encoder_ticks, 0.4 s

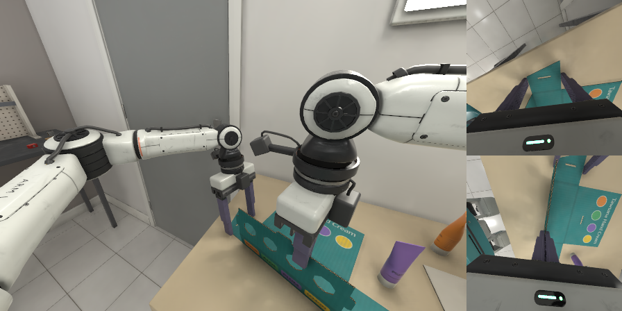R joints 117 11 -91 98 113 -92 16, 375 12 985, 6 -3 -100, 94 -33 7, 1. L joints 99 41 -97 87 107 -84 -65, 500 179 874, -7 -19 -98, 94 -34 0, 88. Torso joints 271. Base. Camera 153 39 1271, 81 38 -44, 43 -90 0
3375,2168,1012,3161,3330,1001,2235,1,3172,2514,943,3042,3267,1094,1312,88,271,0,0,2048

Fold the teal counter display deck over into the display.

3236,2175,1038,2842,3446,888,1968,0,3170,2512,945,3034,3272,1089,1301,82,271,0,0,2048
